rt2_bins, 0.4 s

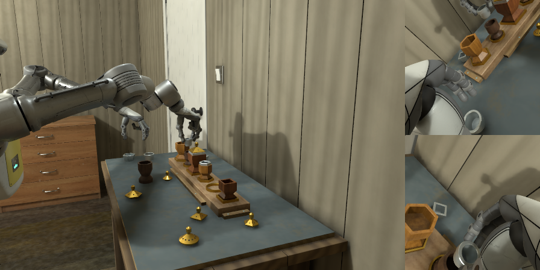R 745 201 987, -1 -1 -100, 97 26 -1, 33, tips 14 24 134, 26 73 136, 7 73 135, -11 47 60. L 550 435 961, 1 0 -100, -92 39 -1, 77, tips 11 -4 134, 26 -97 135, 7 -98 135, -11 -43 71. Base. Camera 335 -1102 1295, 33 92 -21, 94 -34 -1

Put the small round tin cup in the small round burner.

0 128 129 116 129 128 127 210 128 128 128 128 128 128 128 128 128 128 128 128 111 164 90 128 129 122 64 128 128 128 128 128 128 128 128 128 128 128 128 128 128 128
